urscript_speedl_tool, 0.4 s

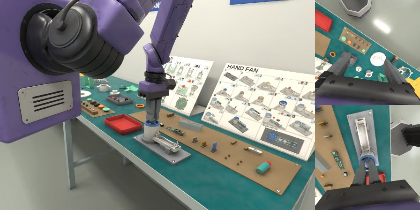R -1 248 635, 0 100 0, -73 0 -68, 13. L -406 13 969, 0 100 0, -91 0 42, 94. Base. Camera 342, 2 31 95, 100 -6 0

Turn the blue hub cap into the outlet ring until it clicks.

speedl(in_tool([0.000, 0.000, 0.035, 0.00, 0.00, 0.00]), a=5) # right
rq_move(219) # right
speedl(in_tool([0.000, 0.000, 0.000, 0.00, 0.00, 0.00]), a=5) # left
rq_move(0) # left
set_base([0.000, 0.000, 0.000])
